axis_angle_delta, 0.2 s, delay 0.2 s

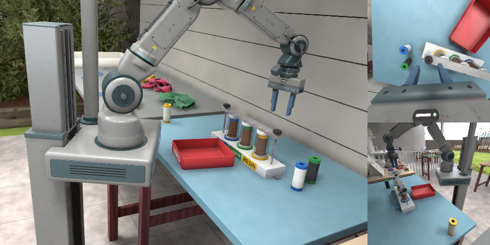R 590 136 253, -1 0 -100, -77 64 1, 46. Base. Camera 240 -913 557, 1 94 -34, 100 1 7

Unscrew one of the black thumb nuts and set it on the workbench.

position: 0.5 0.5 -1.9; rotation: 0.00 0.00 -1.00 4.5
